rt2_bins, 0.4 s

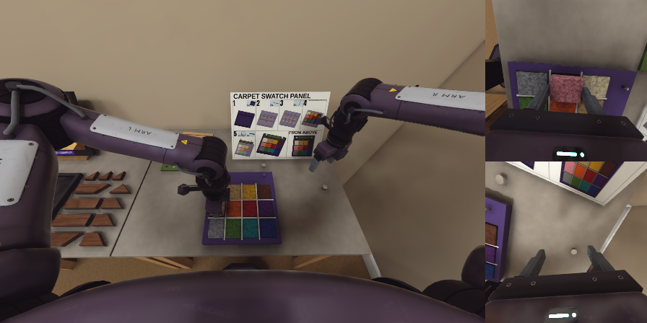R 505 -310 941, 0 0 -100, 44 -90 0, 84. L 369 87 884, 7 7 -100, 100 0 7, 64. Base. Head -1 52. Camera 132 -2 1438, 62 -1 -79, -1 -100 0

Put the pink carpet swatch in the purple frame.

0 128 128 128 128 128 128 61 128 129 124 128 128 128 135 128 128 128 128 128
